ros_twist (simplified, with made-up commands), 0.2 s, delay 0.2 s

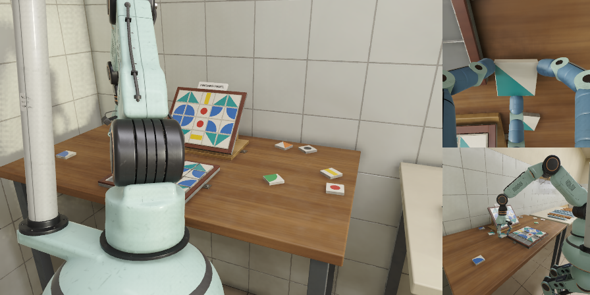R 382 386 47, 2 1 -100, 56 83 2, 51, tips 0 -35 147, 29 18 147, -27 16 146. Base. Camera -494 -351 471, 85 38 -37, 40 -92 -1

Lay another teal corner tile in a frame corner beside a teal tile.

twist: {linear: {x: -0.250, y: -0.127, z: -0.002}, angular: {x: -0.02, y: 0.04, z: 0.08}}
gripper: {position: 0.036}
thumb: {thumb_x: 0.000, thumb_y: 0.000, thumb_z: 0.000}
index: {index_x: 0.000, index_y: 0.000, index_z: 0.000}
middle: {middle_x: 0.000, middle_y: 0.000, middle_z: 0.000}
cmd_vel: {linear: {x: 0.000, y: 0.000}, angular: {z: 0.00}}
